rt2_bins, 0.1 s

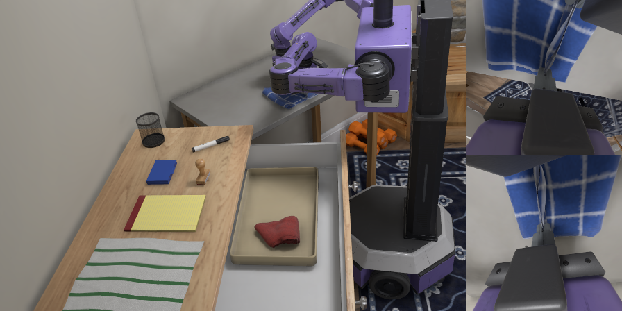R 462 -213 103, -4 4 -100, 64 77 0, 3. L 372 -125 104, 6 -3 -100, -58 -82 -1, 3. Base. Camera 30 1670 1093, 30 -76 -57, -95 -27 -14

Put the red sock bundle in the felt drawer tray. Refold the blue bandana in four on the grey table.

0 124 123 126 130 127 128 240 125 125 126 129 126 126 255 128 128 128
